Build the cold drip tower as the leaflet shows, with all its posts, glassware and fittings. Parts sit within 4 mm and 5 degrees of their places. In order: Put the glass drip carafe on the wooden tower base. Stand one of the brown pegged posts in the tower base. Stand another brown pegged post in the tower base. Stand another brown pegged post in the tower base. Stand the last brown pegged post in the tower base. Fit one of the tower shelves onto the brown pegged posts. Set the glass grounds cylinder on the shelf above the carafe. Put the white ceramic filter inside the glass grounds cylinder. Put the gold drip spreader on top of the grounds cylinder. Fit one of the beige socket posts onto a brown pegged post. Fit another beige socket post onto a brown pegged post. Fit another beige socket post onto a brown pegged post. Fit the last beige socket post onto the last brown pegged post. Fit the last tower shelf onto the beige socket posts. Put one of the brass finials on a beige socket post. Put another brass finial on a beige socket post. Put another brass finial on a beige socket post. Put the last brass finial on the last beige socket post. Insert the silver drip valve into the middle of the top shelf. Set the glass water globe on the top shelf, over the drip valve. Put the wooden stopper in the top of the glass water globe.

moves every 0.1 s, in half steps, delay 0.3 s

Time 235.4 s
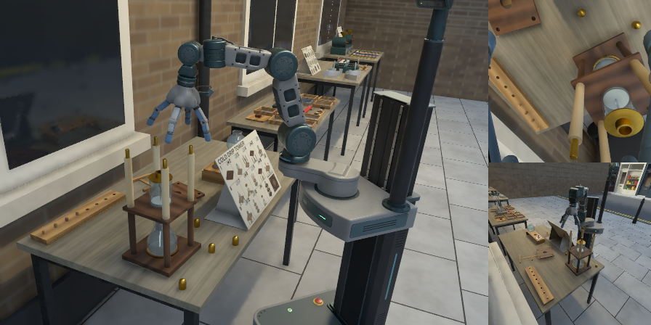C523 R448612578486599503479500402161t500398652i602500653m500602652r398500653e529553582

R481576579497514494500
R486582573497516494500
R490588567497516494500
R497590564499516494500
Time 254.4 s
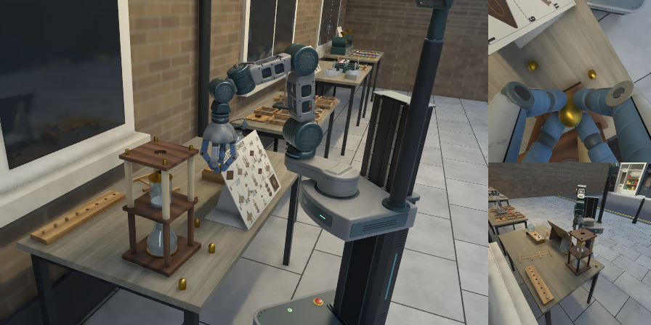C523 R484632565500600500477500403018t500483657i518500657m500520657r481500657e550548590

R450422450
R441438441502502498500e428516454
R439452437e424520449
R447470441500502500500e434520450
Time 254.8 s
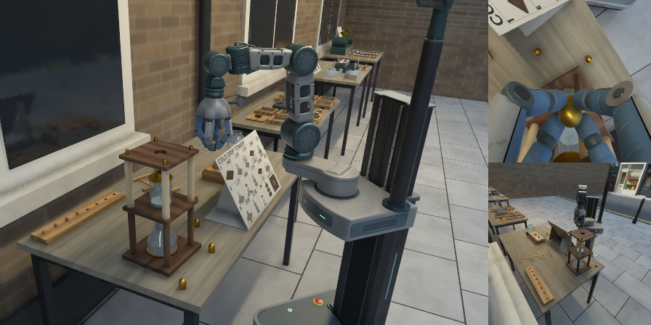C523 R478612559500600499476499403018t500483657i518500657m500520657r481500657e543549584

R458484454
R474504474
R489516491
R498516498
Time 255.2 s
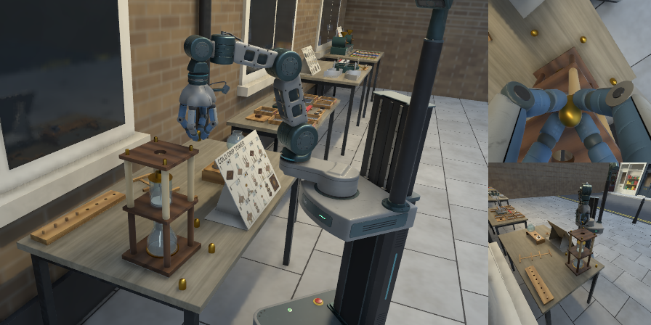C523 R466603547501600500474500403018t500483657i518500657m500520657r481500657e530553574

hold
hold
hold
hold
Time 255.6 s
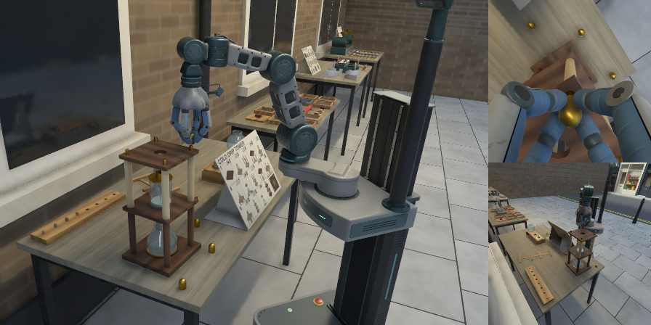C523 R464606545500600500474500403018t500483657i518500657m500520657r481500657e529553573

Rm500487493
R500502500
R502504502
R502508502
R500510500
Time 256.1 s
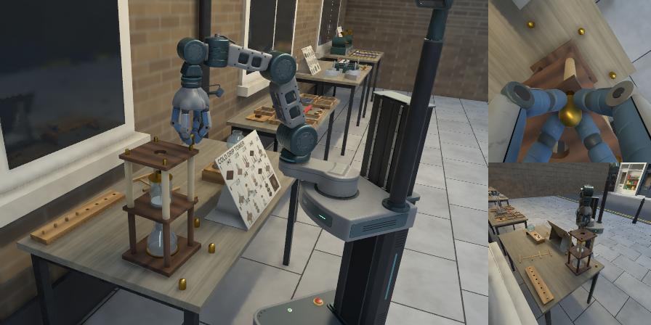C523 R464606545500600500474500403018t500483657i518500657m500519657r481500657e529553574

R500512498
R500512498e504496496
R500510500e507492493
R500510498e505494492
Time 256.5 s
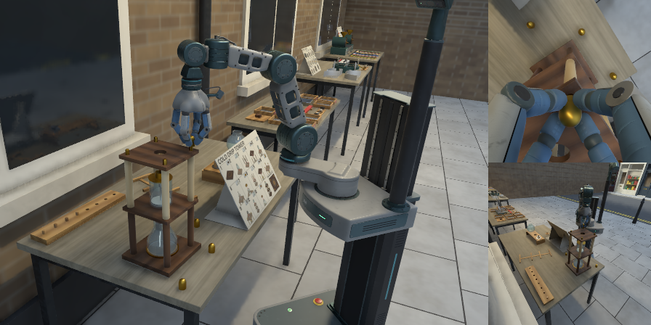C523 R464608545500600500474500403018t500483657i518500657m500519657r481500657e529553574

R500512500e504498498
R500510502e502500500
hold
hold
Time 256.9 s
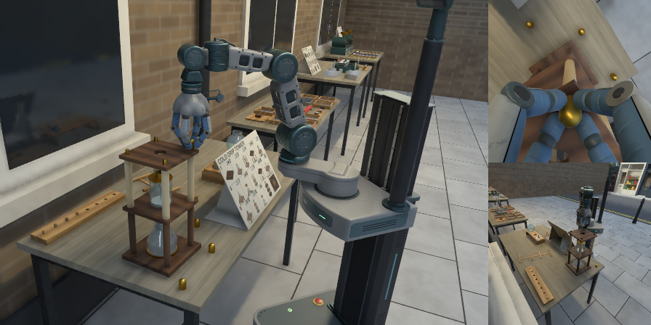C523 R464611545500600500474500403018t500483657i518500657m500519657r481500657e530552573

hold
Rt500506497i491500496m500490496r509500496
Rt500502499i497500499m500497499r503500499
Rt500499500i501500500m500501500r499500500
Rt500497500i503500500m500503500r497500500
Rt500495500i505500500m500505500r495500500
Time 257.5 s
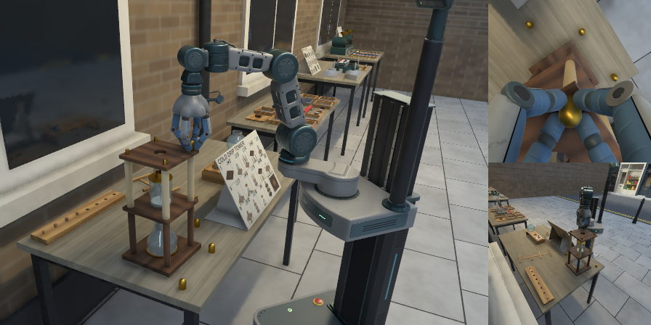C523 R464611545500600500474500403020t500482658i519500658m500521658r480500658e530552573

Rt500490500i509500500m500509500r491500500
Rt500493500i506500500m500505500r494500500
Rm500502500r497500500
hold
hold
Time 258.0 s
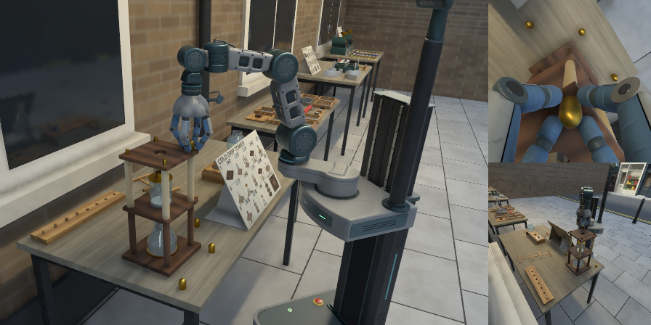C523 R464611545500600500474500403036t500473658i527500658m500528658r473500658e530552573

R500482500t500498500i502500500m500502500r498500500
R500466500
R500454496
R505454490
R515466469500498500500
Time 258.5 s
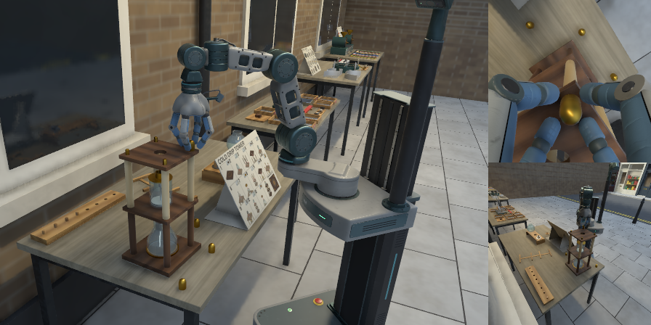C523 R464608545500600500474500403039t500471658i528500658m500529658r471500658e530552572

R527482444500496500500
R539494421500494500500
R546504408500492500500e510500473
R550522408500492500500
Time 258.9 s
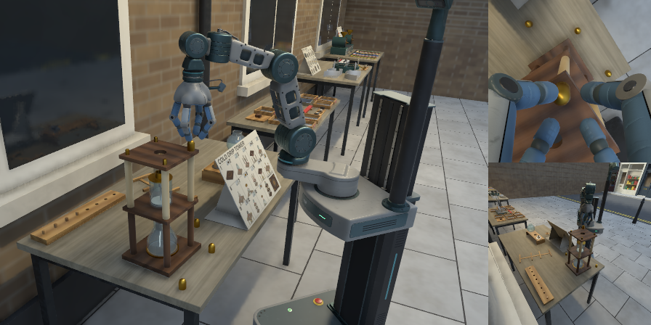C523 R467600539500600500475500403040t500470658i529500658m500529658r471500658e530552569

R551542420500492500500
R549566438500490500500
R546584458500488500500e514502505
R540596479500486500500
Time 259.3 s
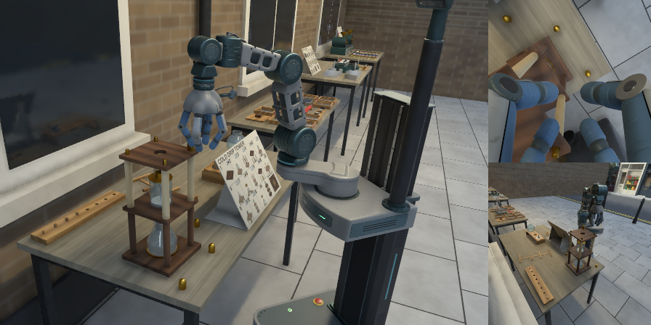C523 R477605520500600500481500402040t500470658i529500658m500530658r471500658e533551564

R534602499498486500500
R528604506498484500500
R525604512498484500500
R518604522498482498500
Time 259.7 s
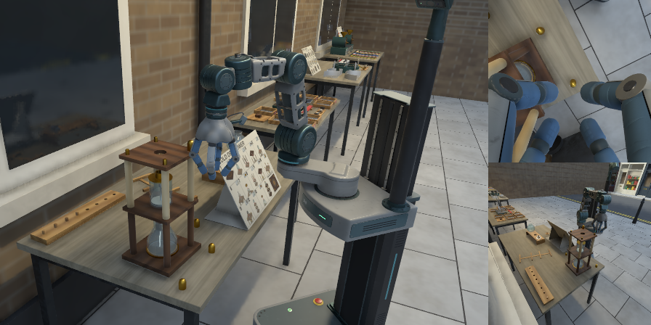C523 R485624515500600501490501400040t500470658i529500658m500530658r471500658e536552565

R514604527498480500500
R507604535500476502500
R502600542502474504500
R496596548503472508500
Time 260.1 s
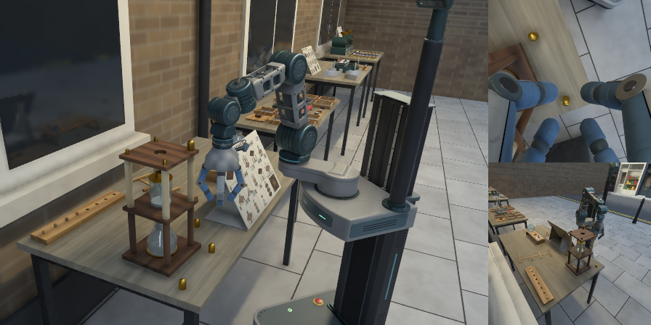C523 R490647518500600500504500400040t500470658i529500658m500530658r471500658e535553566

R492592551507472513500
R490588553509470517500
R488584551510468519500
R488582551511468517500e483528483
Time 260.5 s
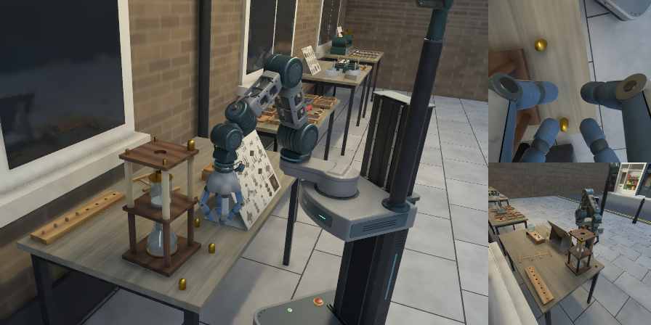C523 R489667528495600503523504403040t500470658i529500658m500530658r470500658e532556565

R488578547511472513500e479536482
R491562539507478507500e479530488
R494542526504486504500e483520491
R497520512502492502500
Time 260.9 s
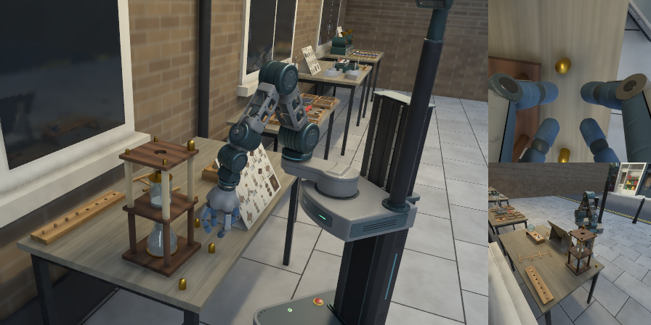C523 R486685539483598508543514411040t500470658i529500658m500530658r470500658e528562561

R500506504
hold
R500500500
hold
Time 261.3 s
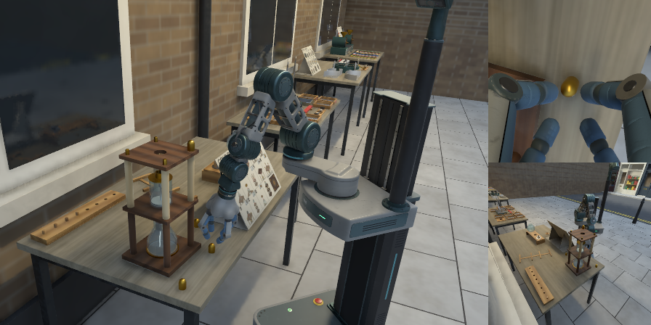C523 R486690542481598508550517415040t500470658i529500658m500530658r470500658e526564559

R498506500
R496518502
R492536503
R490552503
R490554503
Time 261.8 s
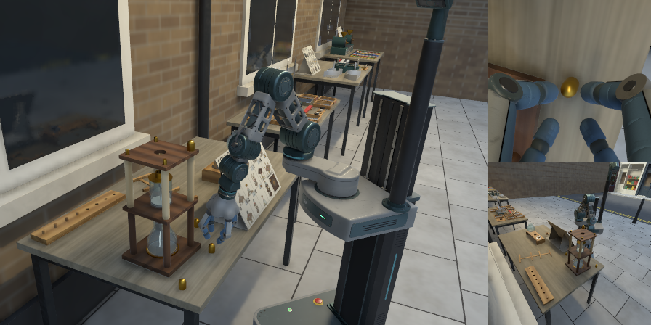C523 R485692542481598508549517415040t500470658i529500658m500530658r470500658e524565559

R492544505
R496526504
hold
R500502500
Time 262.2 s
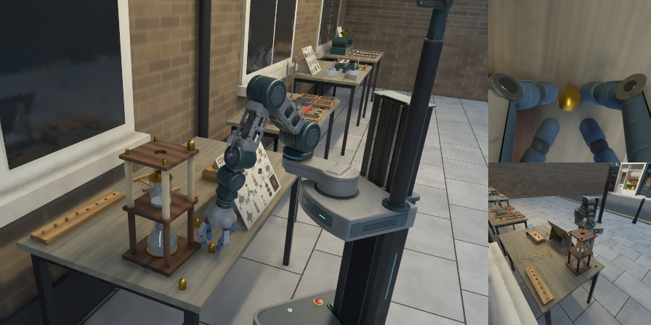C523 R483702543481598508549517415040t500470658i529500658m500530658r470500658e518573555

hold
Rt500512500i487500500m500488500r512500500
hold
Rt500513500i487500500m500487500r513500500
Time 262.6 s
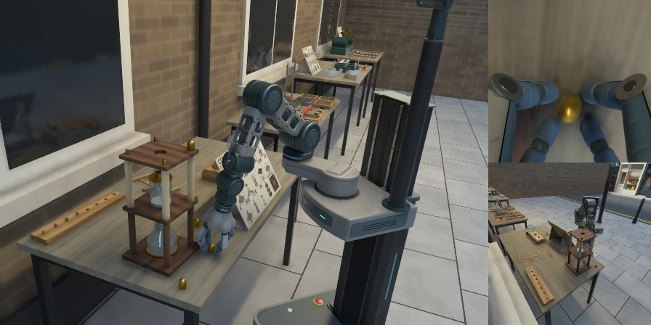C523 R483704543481598508549517415040t500470658i529500658m500530658r470500658e518574554

Rt500502499i497500498m500497498r503500498
Rt500503496i493500495m500494495r506500495
Rt500506495i489500493m500489493r511500493
hold
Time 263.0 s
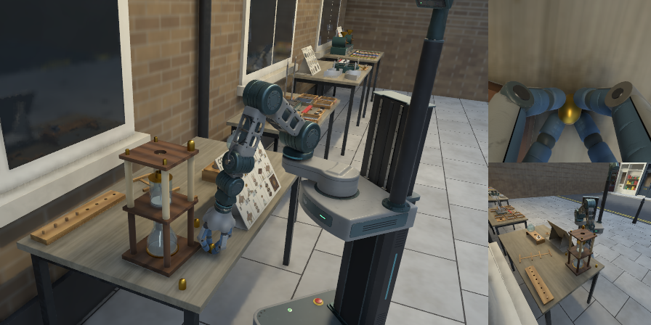C523 R483704543481598508549517415021t500481659i519500659m500520659r480500659e518574554

hold
R500482500
R500462498
R504436496
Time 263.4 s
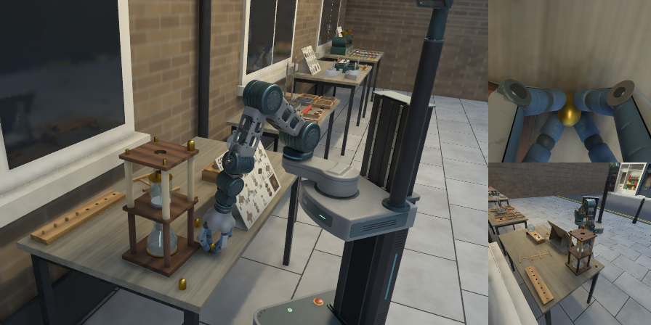C523 R483704543481598508549517415020t500481656i518500657m500520657r480500657e518574554

R509416491500502500500
R515402485500502498500
R522398478
R529400470500502498500
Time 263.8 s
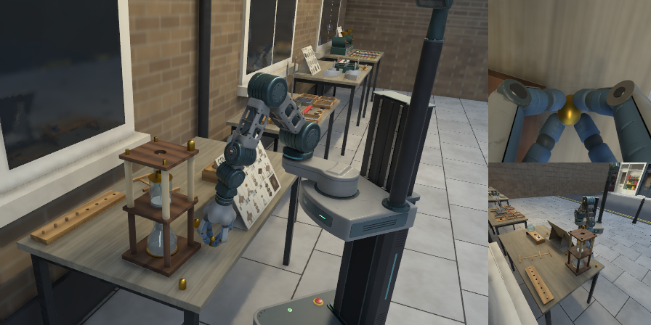C523 R484692543481598508549517414020t500481656i518500657m500520657r480500657e524565559

R533404465
R539406465500504496500
R543406465
R549408466498504496500
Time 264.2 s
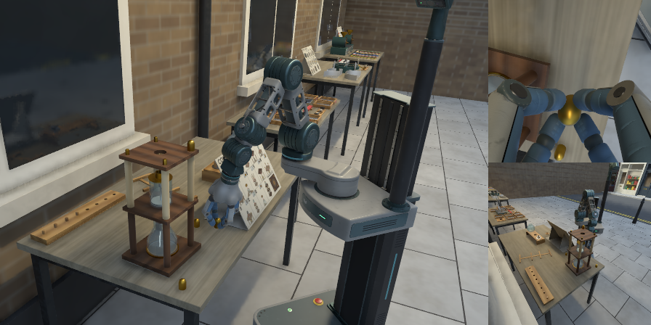C523 R489671537481598508548516414020t500481656i518500657m500520657r480500657e536554566

R553410470
R554410474500504496500
R552410476500506496500
R548410476500506498500
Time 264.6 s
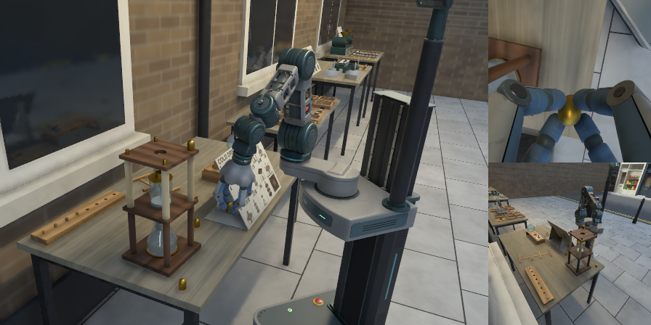C523 R499651530483598507546514412020t500481656i518500657m500520657r480500657e546549574

R542414479500504498500
R531434485500504498500
R521456490
R511478493502502498500
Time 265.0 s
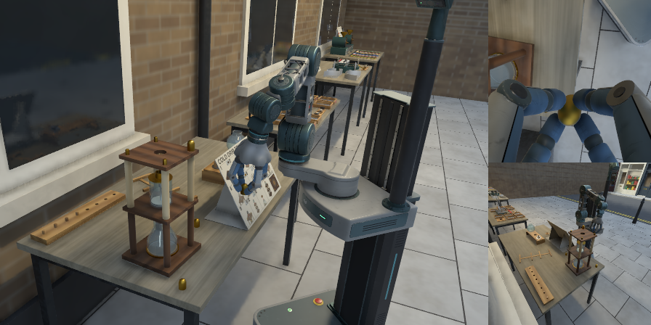C523 R509633526484599507543513411020t500481656i518500657m500520657r480500657e551548581

R504492496
hold
hold
hold
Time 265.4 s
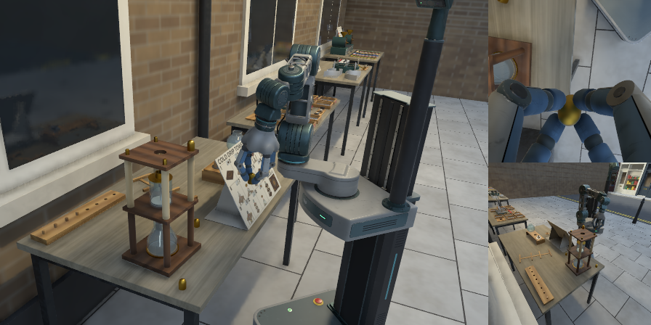C523 R512627524485599507542513410020t500481656i518500657m500520657r480500657e551548582

B500500497
B500500491
B500500488
B500500491
B501500492
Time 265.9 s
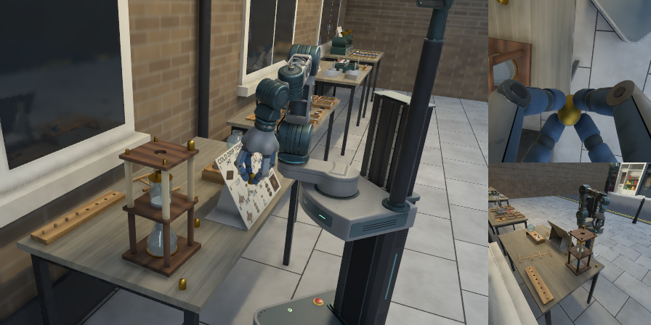C523 R512627525486599508541513410020t500481656i518500657m500520657r480500657e551548582

B504500486
B507500475
R498500502 B510500465
B512500456
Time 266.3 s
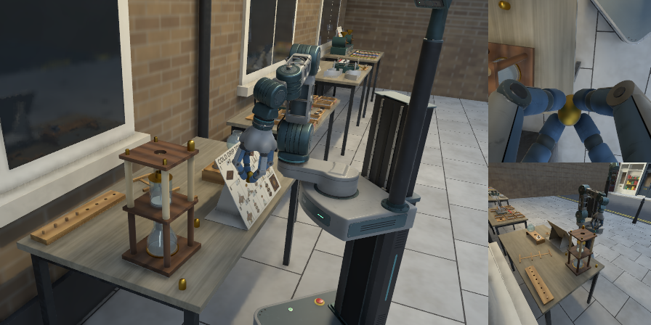C523 R510627528486599508538513408020t500481656i518500657m500520657r480500657e551548584

B515499447
B517499440
R498500502 B519499434
B520499429
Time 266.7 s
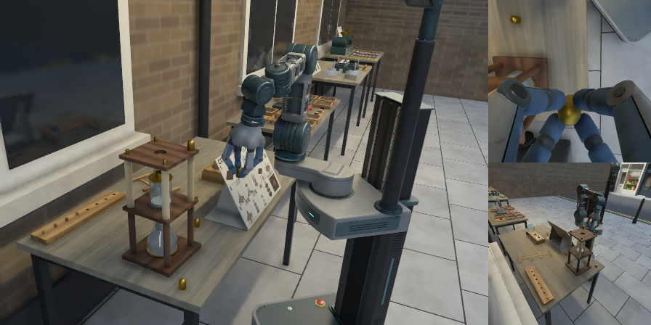C523 R500627539487599510526513404020t500481656i518500657m500520657r480500657e548548589

B521498424
B522498421
B523498420
B523498421
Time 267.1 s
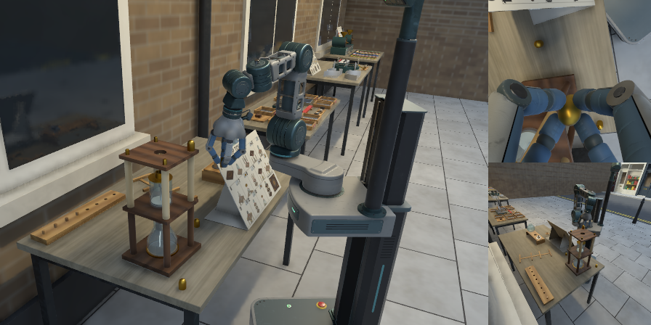C523 R487627560489599513505513401020t500481656i518500657m500520657r480500657e545548598

B522498422
B521498425
B520498429
B519499434
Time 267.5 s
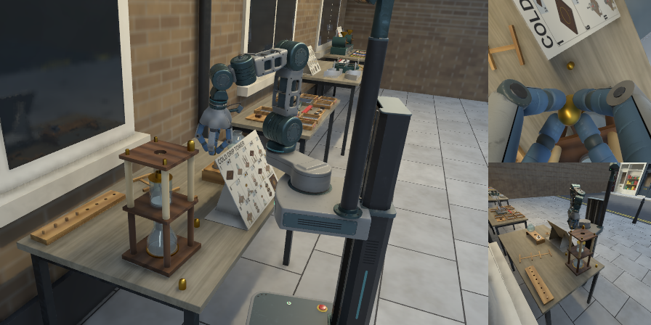C523 R478627586493599515481513403020t500481656i518500657m500520657r480500657e543548609

B517499441
B515499447
B512499455
B510499464
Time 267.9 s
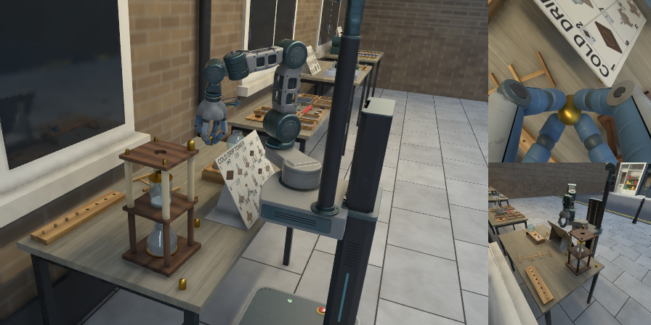C523 R475627609496599516462513408020t500481656i518500657m500520657r480500657e544548618

R500498498 B507499475
B505499485
R500500496
hold
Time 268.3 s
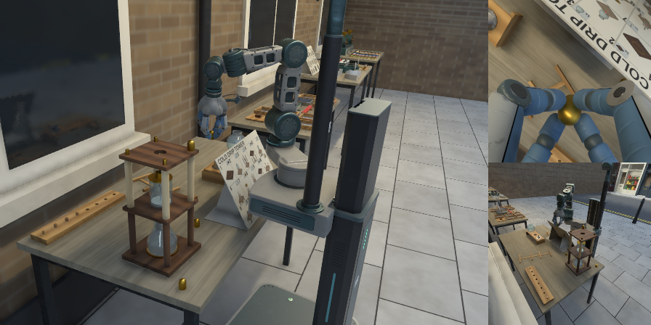C523 R476627621498599516452513413020t500481656i518500657m500520657r480500657e545548623

Rt500505498m499490495
R500498500
hold
hold
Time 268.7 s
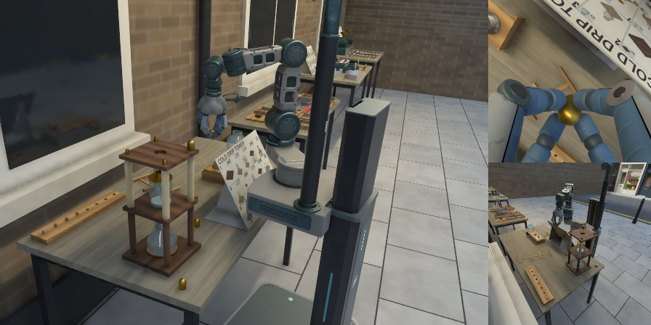C523 R476627622498599516451513414020t500481656i518500657m500519656r480500657e545548624

R500498498 B500500500
R497492492500494500500
R489486483500488500500
R482476470500478500500
R477468458500470500500
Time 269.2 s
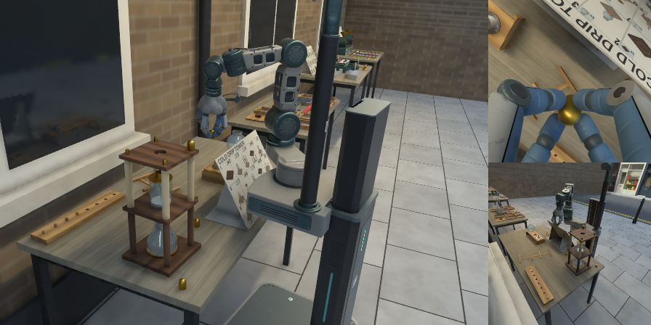C523 R476626621498599516452513413020t500481656i518500657m500519656r480500657e545548623

R476466454500466500500
R476468452502464500500
R480470450502462500500
R486474447500462500500
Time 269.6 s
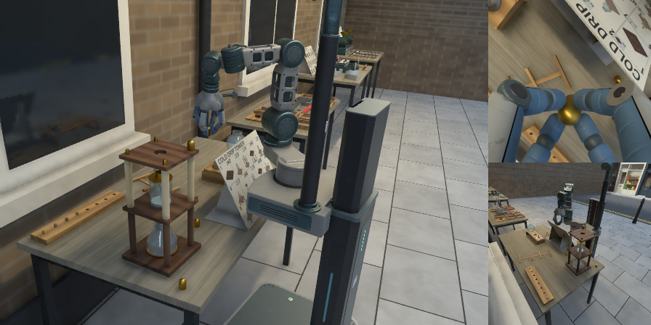C523 R471620614494599515470513405020t500481656i518500657m500519656r480500657e541548623

R495480445500462500500
R501484444500464500500
R507486442500464500500
R511488443500462500500
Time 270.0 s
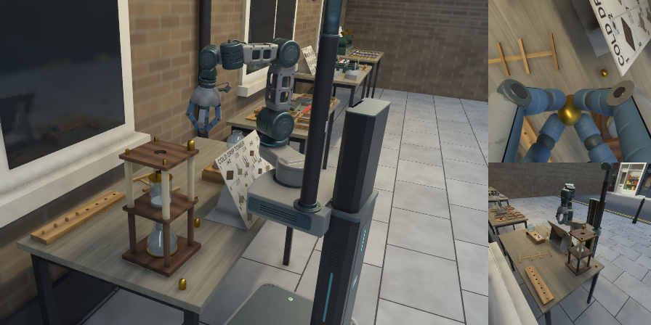C523 R468615603490599514497513401020t500481656i518500657m500519656r480500657e537548621

R513492445500462500500t500504498i489499494m499490495
R515494445500462500500
R517496443500464500500
R519496441498464500500
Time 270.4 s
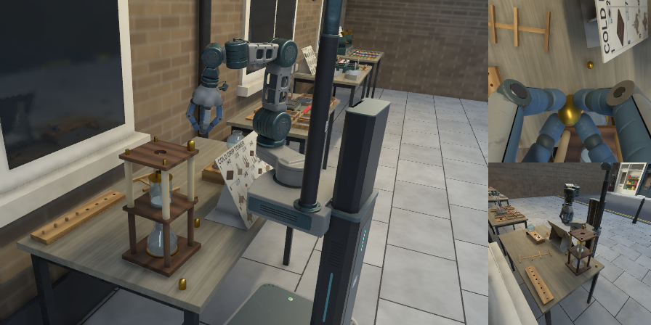C523 R470613591487599511524514404020t500481656i518500657m500519656r480500657e535548621

R521498442498462498500
R523498444500462498500
R525500442500462500500
R525500440500462500500
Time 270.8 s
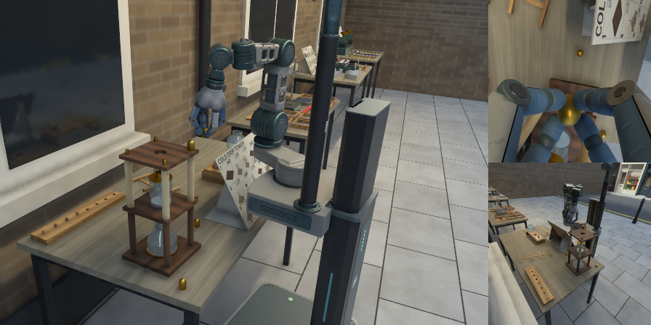C523 R474612578484599507549514414020t500481656i518500656m500519656r480500657e533548621

R527500440498464500500
R525500436498464500500
R522500434500462500500
R518498429500462498500
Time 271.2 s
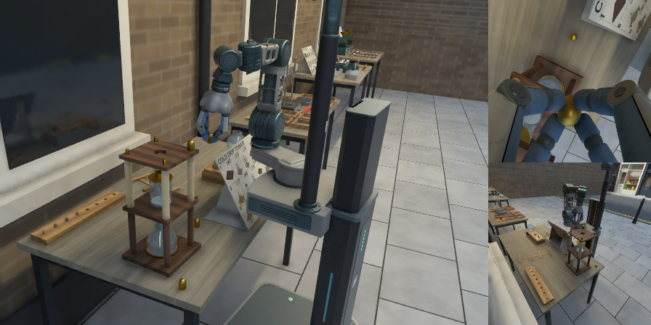C523 R479612566483599503570514430020t500481656i518500656m500519656r480500657e530548620

R512496427500464498500
R506494424498462500500
R495490419498462500500i490499495m499490496r511499495
R483486418498464500500i490499495m499490496r511499495
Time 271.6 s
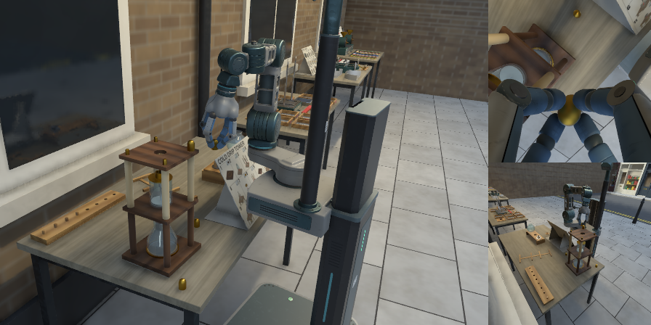C523 R483612551483599498587514452020t500481656i518500656m500519656r480500657e525548614

R463482421500464500500i490499495m499490496r511499495
R444480425498462500500i489499495m499490495r511499495
R425476436498464500500
R412472446498466502500
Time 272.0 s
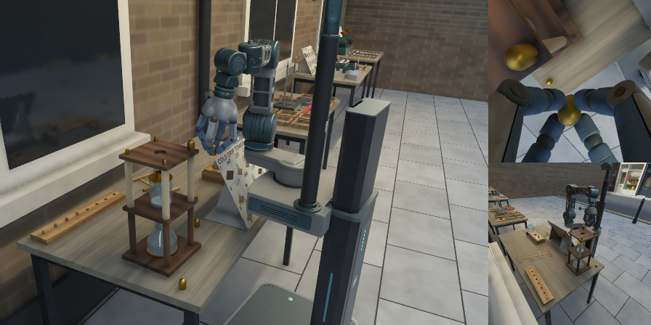C523 R479610534485599494596513477020t500481656i518500656m500519657r480500657e519548601

R406472450498468502500
R408478454500470502500
R421486461500478502500
R438494469498484502500
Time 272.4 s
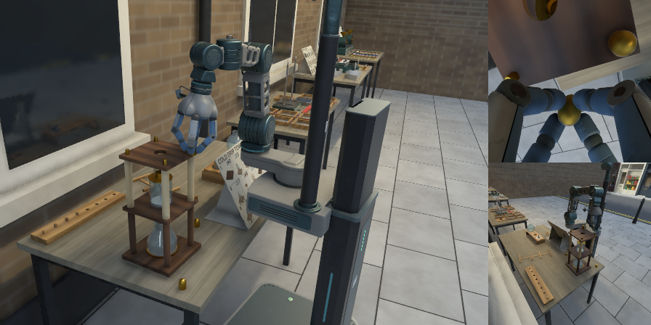C523 R462604521488599490599513502019t500481656i518500657m500519656r480500657e509550586

R463508483498490502500
R482518497
R498514500
hold
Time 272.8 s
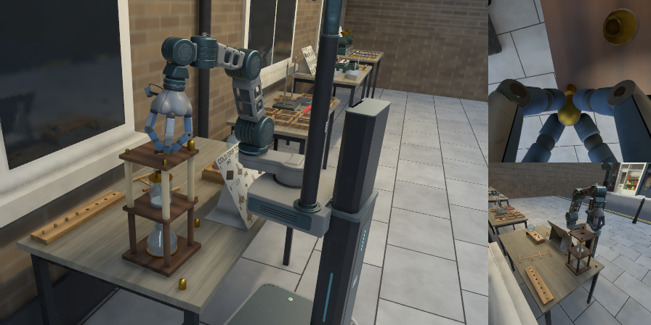C523 R449603515489599488598513516020t500481656i518500657m500519656r480500657e500554576

Rt500504499i489499495m499490496r511499495
Ri490499495m499490496r511499495
Ri489499495m499490496r511499495
Ri489499495m499490495r511499495
